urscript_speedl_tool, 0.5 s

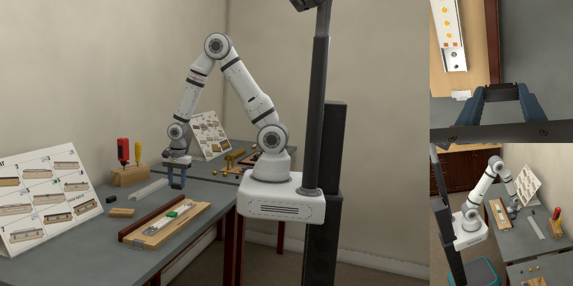R -142 495 1569, 0 100 1, -93 0 36, 45. Base. Camera 587, 1 20 98, 100 -3 0

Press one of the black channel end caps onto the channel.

speedl(in_tool([0.009, -0.139, 0.048, -0.01, 0.00, 0.07]), a=5)
rq_move(174)
set_base([0.000, 0.000, 0.000])
